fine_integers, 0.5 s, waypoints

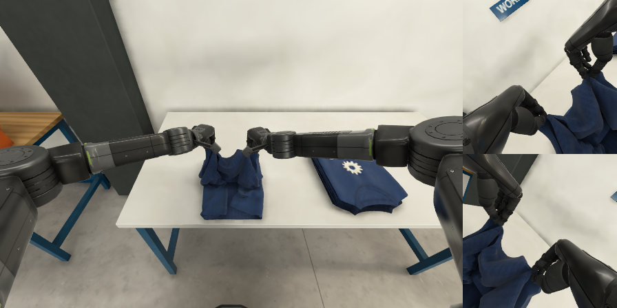R 631 -76 185, 32 12 -94, 88 33 34, 0, tips 16 33 124, 22 48 125, 5 48 126, -13 47 121, -27 49 109. L 633 77 197, 32 -12 -94, -89 31 -34, 0, tips 14 -43 123, 20 -49 125, 2 -49 126, -13 -47 122, -28 -49 109. Base. Head 0 43. Camera 77 0 678, 73 0 -69, 0 -100 0
63135,-7636,18505,16612,23910,4214,36,1599,3297,12447,2237,4842,12508,456,4825,12610,-1285,4687,12129,-2710,4920,10945,63251,7736,19652,-16795,23783,-4199,0,1397,-4340,12274,2023,-4931,12527,167,-4876,12642,-1277,-4674,12202,-2805,-4890,10945,0,0,0,-10,7529

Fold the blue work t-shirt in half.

62636,-7642,16906,16618,23903,4236,0,1822,6435,11121,1851,3175,11693,453,3889,12120,-1279,4662,12116,-2745,4959,10942,62555,7797,17911,-16820,23763,-4202,53,1862,-6812,11046,1941,-3306,11783,472,-3861,12091,-1276,-4670,12201,-2755,-4941,10943,13,-5,0,-11,7538
